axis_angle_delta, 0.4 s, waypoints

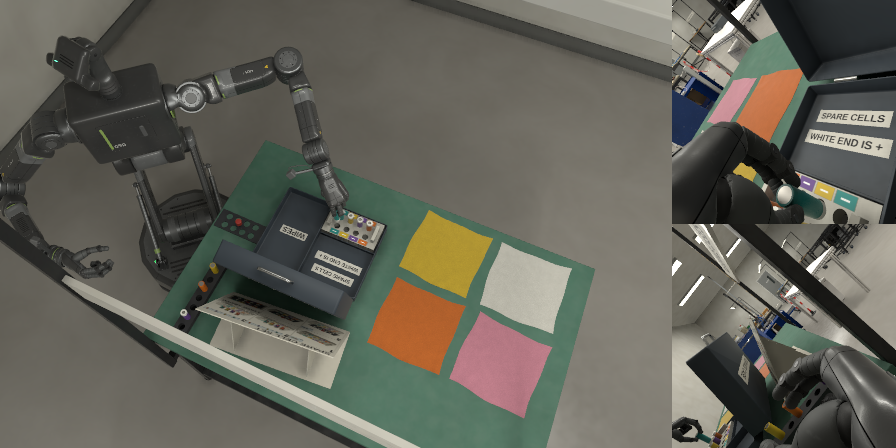R 388 -168 990, -10 99 0, 99 10 0, 36, tips 15 21 124, 24 72 125, 6 72 125, -10 40 66, -21 39 60. L 429 573 951, 9 11 -99, -98 -14 -11, 13, tips 15 -31 124, 24 -59 126, 6 -59 125, -10 -43 56, -22 -42 51. Base. Camera 1252 339 2564, -43 12 -90, 30 95 -1

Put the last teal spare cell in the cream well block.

right position: 0.0 0.0 0.0; gripper: 3.6; thumb: 0.0 0.0 0.0; index: 0.0 0.0 0.0; middle: 0.0 0.0 0.0; ring: 0.0 0.0 0.0; little: 0.0 0.0 0.0
left position: -0.1 0.1 -2.3; rotation: 0.26 -0.97 -0.02 1.7; gripper: 0.0; thumb: 0.3 -1.5 -0.5; index: -0.2 1.0 -0.4; middle: 0.0 0.4 -0.2; ring: 0.0 0.0 0.0; little: 0.1 0.0 0.0
base: 0.0 0.0 0.0
